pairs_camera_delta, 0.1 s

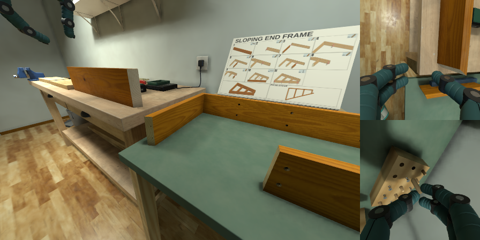R 695 -35 373, 61 53 59, 8 -78 62, 0, tips 0 -9 146, 12 9 147, -12 5 145. L -279 -194 266, -1 70 72, 56 -59 58, 36, tips 0 27 146, 12 -26 146, -12 -26 147. Base. Head 0 25. Camera 234, 0 -91 -42

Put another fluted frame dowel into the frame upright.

R: position x=-26 y=-16 z=-34 rotation rx=+1.3 ry=+1.1 rz=+1.9 thumb thumb_x=+0 thumb_y=+3 thumb_z=-1 index index_x=+0 index_y=-5 index_z=-2 middle middle_x=+0 middle_y=+0 middle_z=+0 | L: position x=+0 y=+0 z=+0 grip=+1 thumb thumb_x=+0 thumb_y=+0 thumb_z=+0 index index_x=+0 index_y=-1 index_z=+0 middle middle_x=+0 middle_y=+0 middle_z=+0 | base forward=+0 left=+0 turn_left=+0.0
